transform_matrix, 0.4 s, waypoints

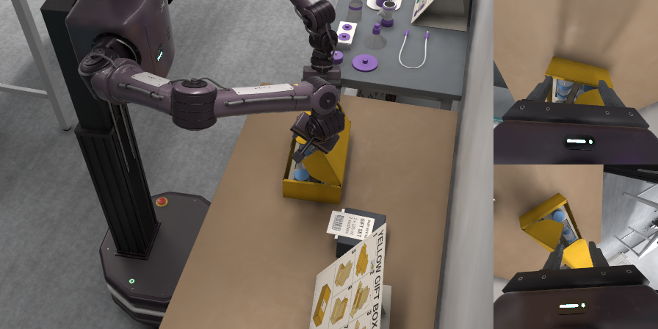R 546 -133 247, -29 48 -82, -87 22 44, 50. L 548 154 106, 3 -36 -93, 99 15 -3, 90. Base. Camera 702 -1286 1456, -18 64 -74, 98 21 -6
right matrix: -0.395 -0.871 -0.291 0.546 -0.846 0.222 0.485 -0.133 -0.357 0.438 -0.825 0.247; gripper: 0.050
left matrix: -0.154 0.988 0.025 0.548 0.920 0.153 -0.360 0.154 -0.359 -0.032 -0.933 0.106; gripper: 0.090
base: 0.000 0.000 0.000

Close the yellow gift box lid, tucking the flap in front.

right matrix: -0.246 -0.866 -0.435 0.582 -0.876 0.006 0.483 -0.064 -0.416 0.500 -0.760 0.247; gripper: 0.053
left matrix: 0.002 1.000 -0.007 0.559 0.926 -0.005 -0.377 0.142 -0.377 -0.005 -0.926 0.084
